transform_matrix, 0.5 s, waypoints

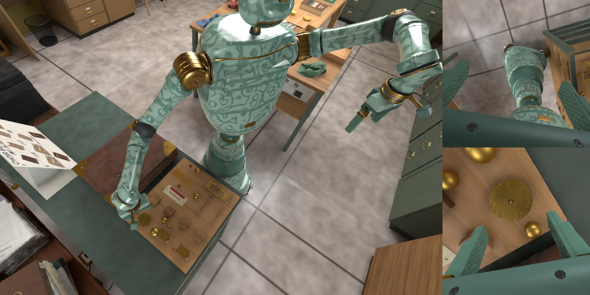R 288 -580 62, -2 0 -100, 12 -99 0, 73. L 445 194 508, 0 0 -100, 0 -100 0, 110. Base. Camera 638 -447 1008, -46 29 -84, 41 91 8
right matrix: 0.993 0.120 -0.016 0.288 0.120 -0.993 0.002 -0.580 -0.015 -0.004 -1.000 0.062; gripper: 0.073
left matrix: 1.000 0.000 0.005 0.445 0.000 -1.000 -0.003 0.194 0.005 0.003 -1.000 0.508; gripper: 0.110
base: 0.000 0.000 0.000

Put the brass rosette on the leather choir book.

right matrix: 0.992 0.126 -0.001 0.306 0.126 -0.992 -0.002 -0.576 -0.002 0.002 -1.000 0.042
left matrix: 1.000 0.001 0.007 0.445 0.001 -1.000 -0.005 0.194 0.007 0.005 -1.000 0.508
